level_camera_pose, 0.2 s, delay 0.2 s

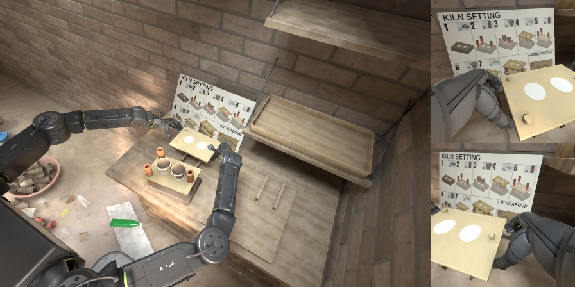R 36 771 586, -52 79 31, 55 4 84, 67, tips 3 3 104, 11 84 103, 2 81 105, -11 78 102, -23 79 90. L -142 770 687, 54 80 -28, -41 -4 -91, 69, tips 2 1 103, 11 -83 104, 2 -78 105, -11 -78 103, -23 -79 90. Base. Camera 897, 4 77 64, 100 -5 0
R509693397448579531555504584067t500500500i500500500m500500500r500500500l500500500 L464693422554580472459496409069t500500500i500500500m500500500r500500500l500500500 B500500500

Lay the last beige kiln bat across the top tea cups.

R502672388444578528550505586052t510501501i506494502m501498500 L461672409555579473461495408054t511498502i507505502m502501500
